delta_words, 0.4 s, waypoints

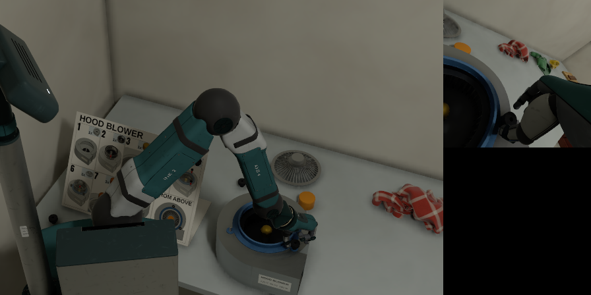R 266 1438 1163, 0 100 0, 95 0 30, 23, tips 18 19 124, 15 71 125, 6 44 74. Base. Camera 1569, 3 68 73, 100 -4 0

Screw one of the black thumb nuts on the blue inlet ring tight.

R left 3 up 1 away 1 tipnear 8 ccw 12 tipright 1 close 19t498515498i501487497m500500497 B500500500
